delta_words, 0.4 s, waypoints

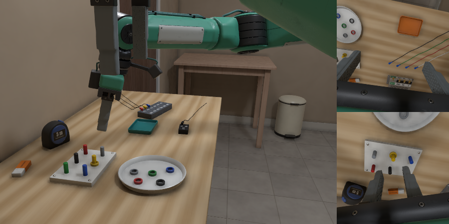R -146 247 643, -23 97 -4, 17 0 -98, 34. L -53 60 395, 0 100 0, -20 0 -98, 110. Camera 367, 1 32 95, 100 -2 0

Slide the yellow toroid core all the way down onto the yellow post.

R right 8 up 11 away 1 tipaway 0 L right 0 tipaway 0
